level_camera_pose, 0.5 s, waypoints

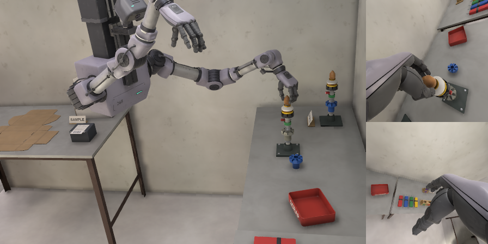R -34 371 1305, 0 100 0, 77 0 -64, 96, tips 15 -12 123, 26 105 124, 5 106 125, -16 106 122, -40 102 103. L 410 873 1891, 0 100 1, -59 -1 81, 35, tips 15 -22 125, 23 -71 125, 5 -72 125, -11 -40 66, -27 -38 59. Base. Camera 1912, -6 44 90, 99 13 0
R492593576500600500577500436096t500500500i500500500m500500500r500500500l500500500 L602718723500600501441499581035t500500500i500500500m500500500r500500500l500500500 B500500500

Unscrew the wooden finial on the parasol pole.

L603718723500600500498500600024t501491499i500506500m500504500
